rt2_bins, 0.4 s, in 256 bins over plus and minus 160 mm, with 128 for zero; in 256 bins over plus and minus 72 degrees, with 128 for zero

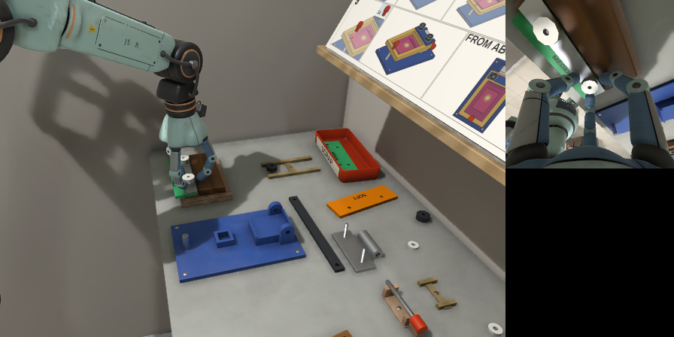R 415 129 48, 1 0 -100, 18 -98 0, 34, tips 0 -26 147, 22 12 146, -21 13 146. Base. Camera 145 -558 523, 45 72 -53, 85 -53 0

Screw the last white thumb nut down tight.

0 128 128 128 128 129 215 193 128 128 128 128 128 128 128 128 128 128 128 128
